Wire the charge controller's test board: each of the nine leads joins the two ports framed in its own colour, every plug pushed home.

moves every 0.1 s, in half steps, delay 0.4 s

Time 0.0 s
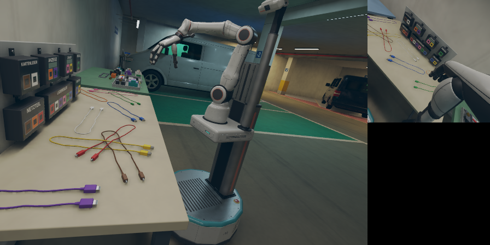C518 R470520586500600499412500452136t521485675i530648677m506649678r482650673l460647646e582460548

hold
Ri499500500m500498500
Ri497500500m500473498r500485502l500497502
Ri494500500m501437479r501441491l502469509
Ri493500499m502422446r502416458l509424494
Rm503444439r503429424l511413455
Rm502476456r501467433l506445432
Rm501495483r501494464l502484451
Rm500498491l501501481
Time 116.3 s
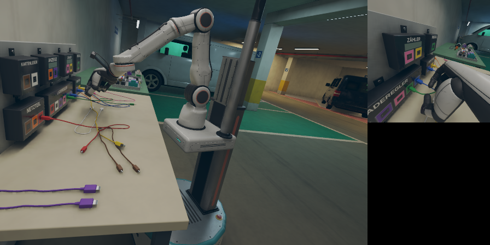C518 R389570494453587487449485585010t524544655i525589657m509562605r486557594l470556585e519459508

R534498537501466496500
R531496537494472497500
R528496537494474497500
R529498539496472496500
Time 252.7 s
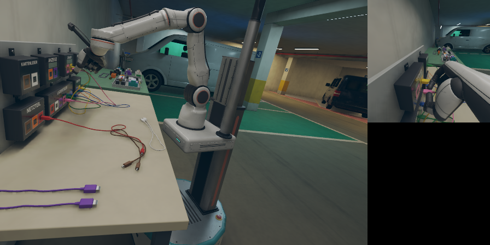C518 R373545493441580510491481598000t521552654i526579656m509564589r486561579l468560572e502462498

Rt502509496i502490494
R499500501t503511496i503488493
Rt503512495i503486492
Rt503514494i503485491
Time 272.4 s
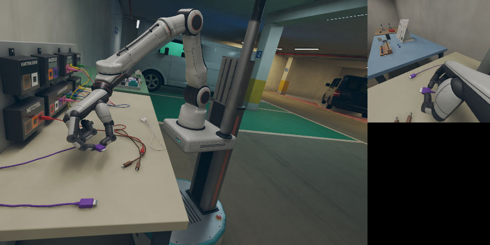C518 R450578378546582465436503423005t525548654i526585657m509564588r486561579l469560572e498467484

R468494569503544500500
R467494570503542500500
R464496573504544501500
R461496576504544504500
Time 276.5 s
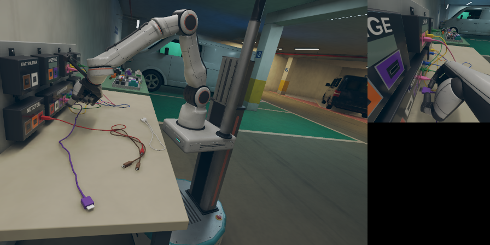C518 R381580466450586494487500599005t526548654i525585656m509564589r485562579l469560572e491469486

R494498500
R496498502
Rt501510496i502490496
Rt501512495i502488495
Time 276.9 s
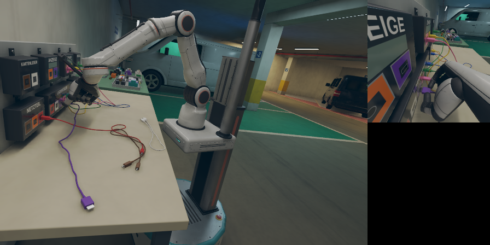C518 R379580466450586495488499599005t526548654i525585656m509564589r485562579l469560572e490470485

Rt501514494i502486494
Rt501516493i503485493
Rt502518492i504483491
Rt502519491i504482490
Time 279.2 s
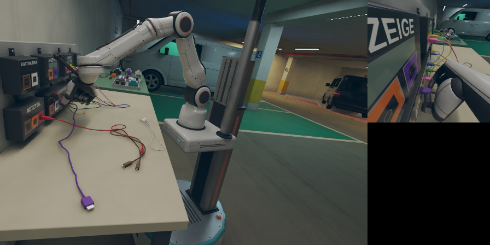C518 R377580465450586496490499600004t525549654i525585656m509564589r486561579l469560572e488471484

R500498503t503524487i505476486
R503498503499498499500t501509496i502491496
R504496501t500499500i500501500l500500501
R507494504501494501500l500500501
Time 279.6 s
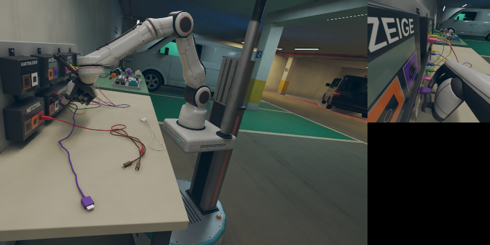C518 R377580465449586496490499599004t525549655i525585656m509564589r486561579l469560572e488471484

R513494507503490503500t499498500i499502500l501500500
R519496509506490503500t500498499i500502499l501500500
R517498511506490503500t499495499i499505499m500499503r500499502l501499501
R510502507503494503500m500499508l500499502
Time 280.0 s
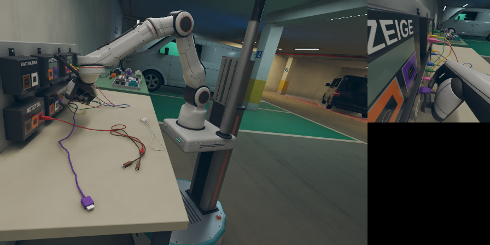C518 R377579465449586495488498599007t526547655i525586657m509564589r486561579l468560573e489470485

Rt499497500m500499508r500497508l501496505
Ri500500501m500500509r500498505l501497508
R501498501m500500508r500498509l501499506
Rm500499507r500499507l501500504
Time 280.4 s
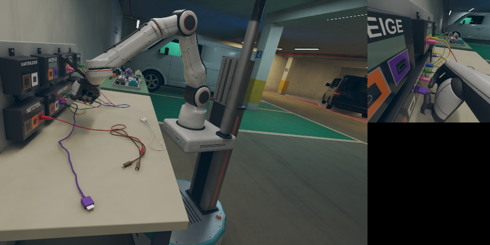C518 R380579467448585495481495598013t525543654i525591656m509563592r486560581l469559574e492468487

Rm500500503r500499506l501500502
Rm500500502l500500502
Rm500500502l500500502
Rr500500501l501500502
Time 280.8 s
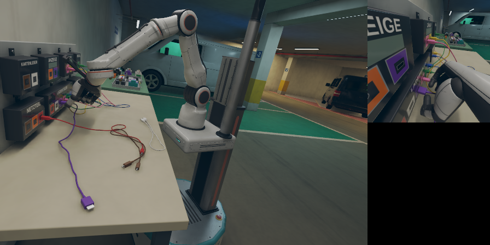C518 R380579466448585495481495598014t524542654i525591657m509563602r486558589l469556581e492468487

R499502501
R497506500t500503500i500496499
Rt500505500i500494499
Ri501494500
Ri501495500
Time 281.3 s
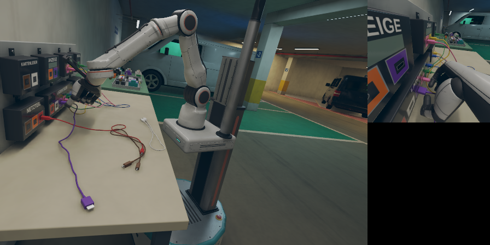C518 R380580466448585495482495598013t524542654i525591657m509562605r486557594l470556584e492469486

Rt500502500i501495500
Rt500502500i500495500
Rt500503500i500495500
Rt500503499i500496498m500500499r500500499
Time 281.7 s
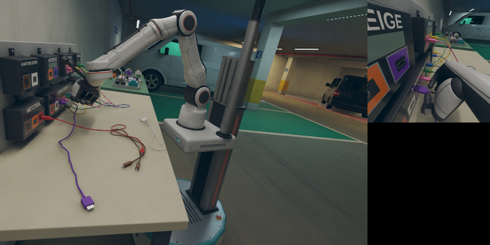C518 R380580466448585495482494598006t524546654i525585657m509562605r486557594l470556584e492469486

Rt502514494i503487492m500500496r500501496l500500497
Rt503524487i505478485m500499495r500500496l500500496
Rt503526486i505476484m500500495r500500496l501501496
R500500503t503524488i505477486m500500495r500500496l501501496
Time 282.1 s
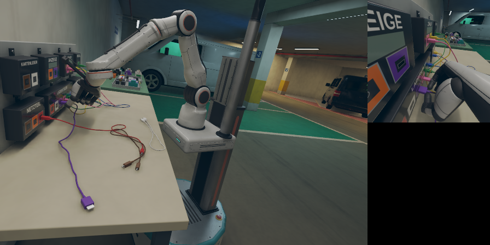C518 R380580466448585495482495598003t524547655i525582657m509562605r486557594l470556584e492469486

Rt503520490i504481489m500500495r500500496
Rt502516493i503484492m500500496r500501496l500501497
R499500501t503519490i504481489m500500496r500501496l500501497
R496500502500502500500t502516492i503485491m500500496r500501496l500501497
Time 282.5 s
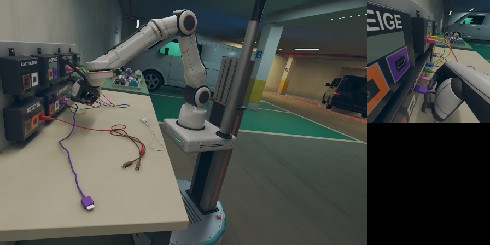C518 R380580466448585495482495598002t524548655i526582657m509561600r486557589l470556580e492469486

R492500500t503520490i504482489m500500496r499501496l500501497
R486500498500502500500t503523489i504479487m500501496r499501496l500501497
R483498495500502500500t505525487i505475485
R479498494500502500500t505528485i503472481m500502498r500502498
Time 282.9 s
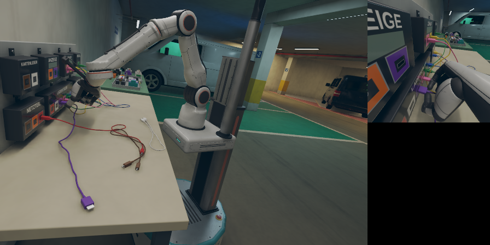C518 R380581466448585495482495598003t524548655i526582657m509562594r486558584l470558575e491469486

R476500494500502500500t506531483i504470479
R480500492t507532481i507469478r500502499
R481500491
hold
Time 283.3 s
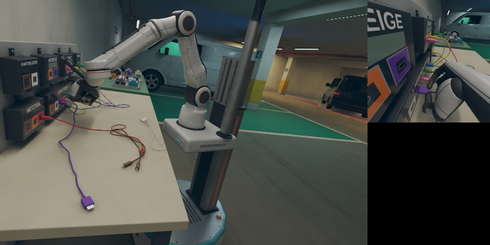C518 R379580466448585496484495599003t521548654i526582658m509563590r486559580l469559573e490470485

R481500494
hold
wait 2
R490500499
R500498503t506525487i506475485
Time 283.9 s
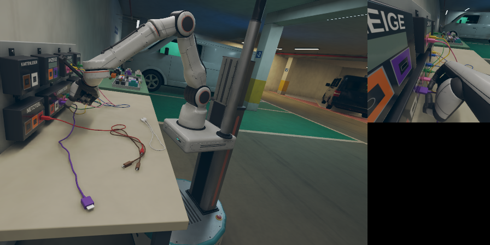C518 R379580466448585497486495599003t521548655i525582658m509564589r486561579l469559572e489470485

R500498503t502509496i502491496
R499500501t499500499i500501500
Rt499499499i500502500
Rt499498499i499503500
Rt500497500i500503500
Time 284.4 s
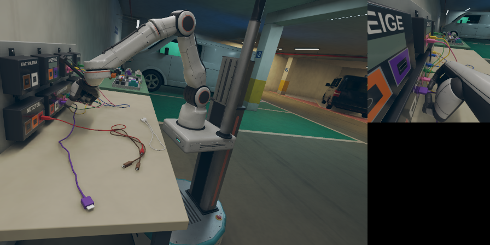C518 R379580466448585496485495599003t522548655i525582658m509564589r486561579l469559572e490470485

Rt500494500i499507499m500499503r500499502l500499502
Rt502494500i499507499m500499508r500496504l501497504
Rt502497500m500497510r500497509l501497508
Rt503500500i500504500m500499510r500499506l501499505
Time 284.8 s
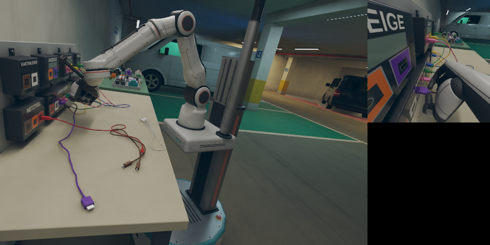C518 R379580466448585497485495599006t521547654i525584658m509564589r486561579l469559572e490470485

R503496503i500502500m499500508r500500504l500500503
R507484501r500500503l500500502
R513470498m500500503l500500502
R524464498i500499500m500500502r500500503l501500502
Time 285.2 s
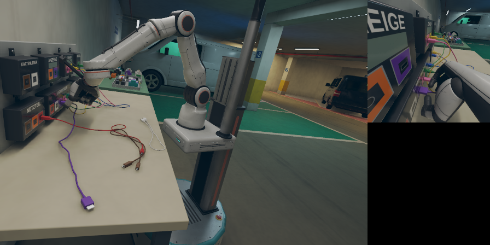C518 R379580466448585497485495599013t523541654i525591656m509561599r486557587l469556579e490470485

R531466499r500500503l501500502
R523480499r500500503l501500503
R507494501i500499500r500500503
Rl500500502
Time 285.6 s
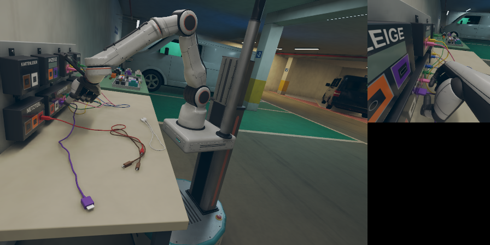C518 R382575466448585496485495599013t524542654i525593656m509561605r486557590l469556581e494468487

hold
R501498501 B499501500
B494505500
B486513500
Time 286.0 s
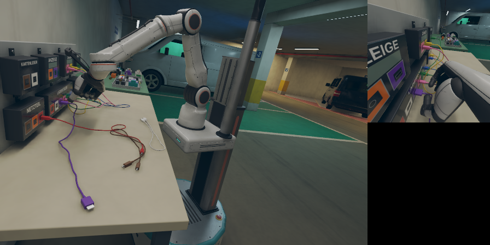C518 R384573466448585497485495599013t524542654i525592656m509562605r486557594l470556584e496466488

B475522500
B466529500
B460535500
B456538500
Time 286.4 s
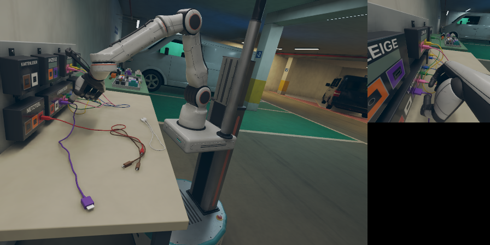C518 R387573465448586496485495599013t524542654i525592656m509562605r486557594l469556585e500466487

B454540500
B456538500
B460534500
B466530500
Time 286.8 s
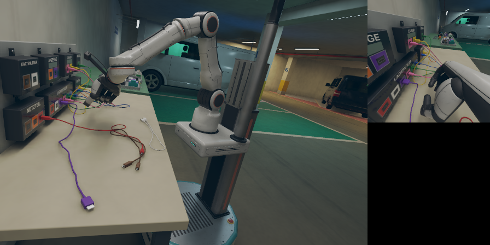C518 R410573460448585496485495599013t524542654i525592656m509562605r486557594l469556585e522466483

B474523500
B483515500
B493506500
hold
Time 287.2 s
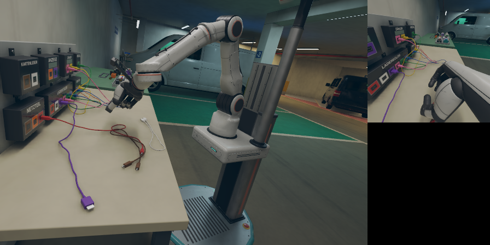C518 R431573455448585497485495599013t524542654i525592656m509562605r486557594l469556585e540466478

hold
R510494512496516502500t500499500 B499501500
R523490525493534504500
R537492543490548505500
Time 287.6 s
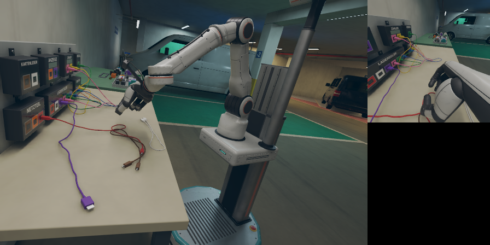C518 R439573454448585497485495599013t524542654i525592656m509562605r486557594l469556585e551466476

R544500558492556503500
R547506566494560500500
R549510565496560499500
R547512564497562500500
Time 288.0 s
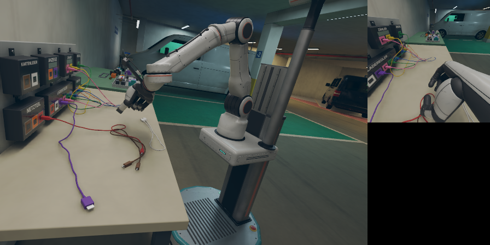C518 R442572457446584503502498600014t524541654i525592656m509562605r486557594l469556585e551467476

R543514562499562499500
R537520557500562497500
R533526550501560496500
R522528535503546494500
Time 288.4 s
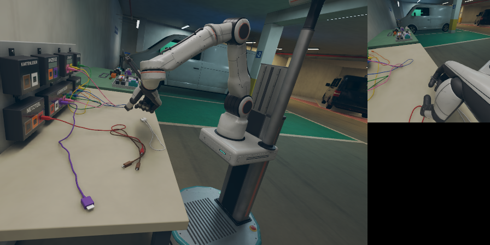C518 R454573473452584525550503586014t524541654i525592656m509562605r486557594l469556585e546468476

R510524518501530496500
R506514508500518497500
R503506506501508499500
hold
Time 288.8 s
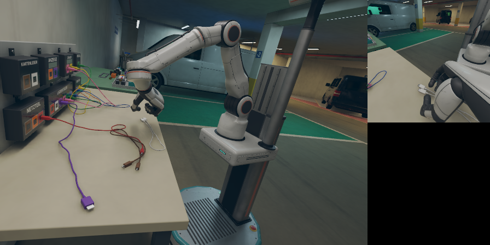C518 R462578484468585542581501559014t524541654i525592656m509562605r486557594l469556585e537473475

hold
hold
hold
hold
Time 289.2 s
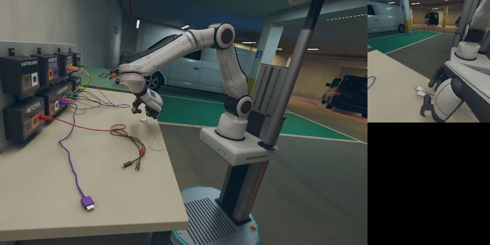C518 R463581485473585546586500552014t524541654i525592656m509562605r486557594l469556585e533476475

hold
R492516512501496499500
R481532523501492496500
R477540528503488494500
R481536523504488496500
R489532514
R497524506
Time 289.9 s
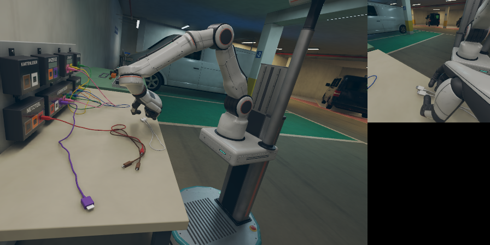C518 R460584488473585545584498554014t524541654i525592656m509562605r486557594l469556585e531477474

R501514501
R501508499
R494506495i499501501
R487506490
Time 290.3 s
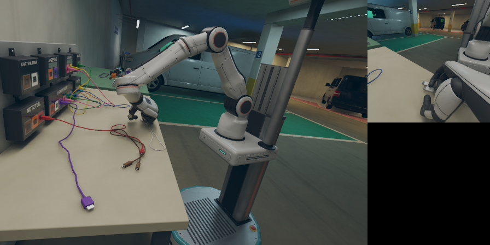C518 R457592491472585546581495559014t524541654i525592656m509562605r486557594l469556585e527481473

R484506488
R484506488i499501502
R484506488
R483506489i499501503
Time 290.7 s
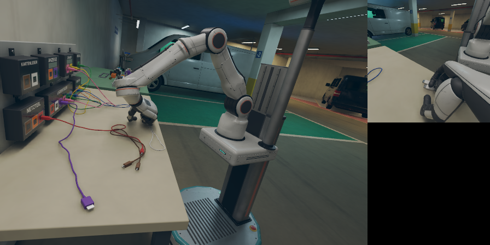C518 R456592490472585546581495559014t524541654i525591655m509562605r486557594l469556585e525482473

R483506489
R484502491i499500501
R486498489
R487496490i500499499
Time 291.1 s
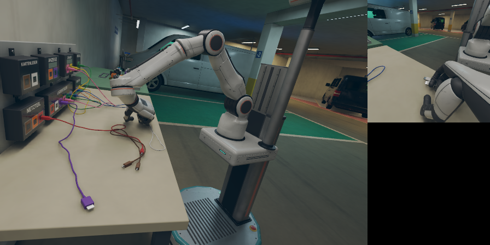C518 R452593487473585546581495559014t524541654i524592657m509562605r486557594l469556585e523485471

R496484496
R506470503i500499499
R514460494497504503500
R521460481496510504500
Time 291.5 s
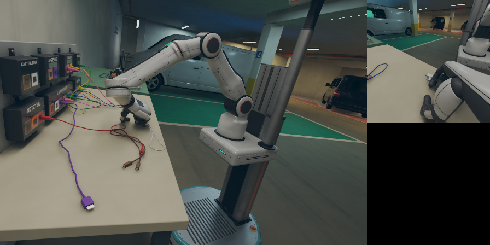C518 R449593485473585546581495558015t524541654i524593658m509562605r486557594l469556585e521487470

R522460477497512506500
R522464480497510506500
R515476487497506503500
hold
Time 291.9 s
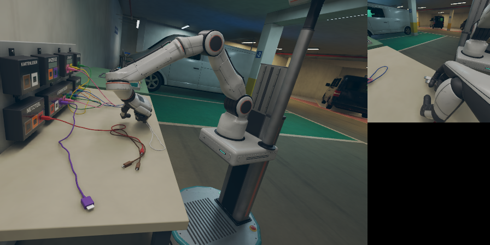C518 R451586482472585545583498556014t524541654i524592657m509562605r486557594l469556585e525484471

hold
hold
hold
hold
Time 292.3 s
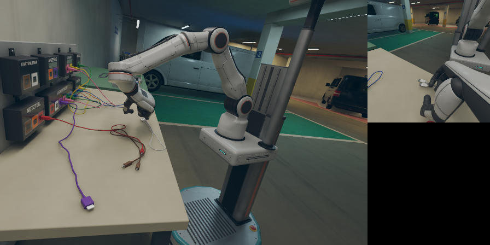C518 R454580479472585545585501552014t524541654i524592657m509562605r486557594l469556585e528481471

hold
R517488514499498501500
R533480526499496504500
R535490527499496501500
R529510522501498496500
R517514514
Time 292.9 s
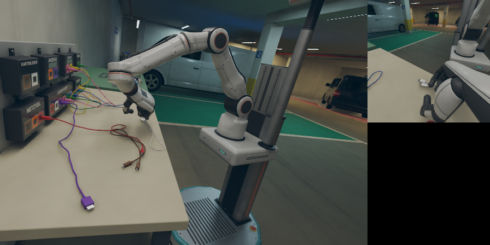C518 R454580479472585545585500552014t524541654i524592657m509562605r486557594l469556585e527481471

R510506507501500499500
hold
R501500501
hold
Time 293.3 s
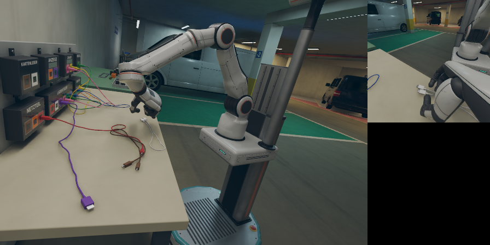C518 R461580485471585544584500554014t524541654i524592657m509562605r486557594l469556585e533476474

hold
hold
R498524520500504500500
R494550538500506500500
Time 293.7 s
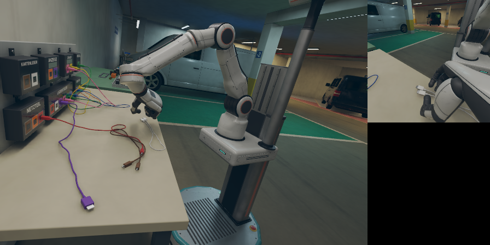C518 R462581485471585544584500554014t524541654i524592657m509562605r486557594l469556585e534475475

R494552536500504500500
R499536521
R502522510
R500514503
R496506496
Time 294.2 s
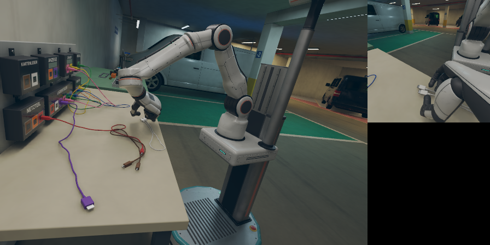C518 R461588490473585546586500552014t524541654i524592657m509562605r486557594l469556585e529479475

R491502492
R488500492
R487500493
R487500493
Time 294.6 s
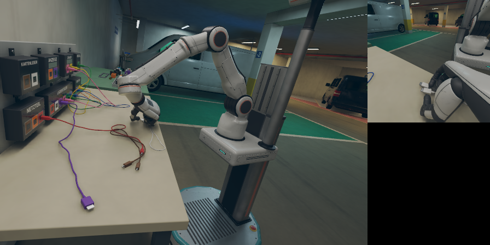C518 R460593492473585546586500551014t524541654i524591656m509562605r486557594l469556585e528480475

R488498492
R490498490
R490498493
R488498492
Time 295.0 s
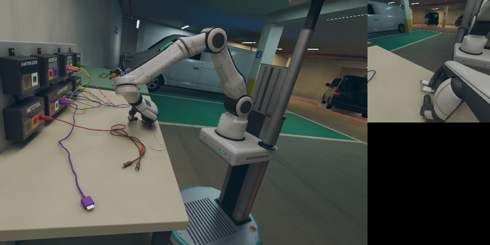C518 R458593490473585546586500551014t524541654i524592657m509562605r486557594l469556585e526481474

R488498492
R488498492
R490500493
R488500492
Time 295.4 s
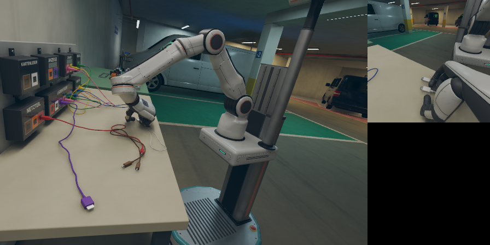C518 R455593488473585546586500551014t524541654i524592657m509562605r486557594l469556585e524483473

R490500490
R497502492
R504506493
R506512497
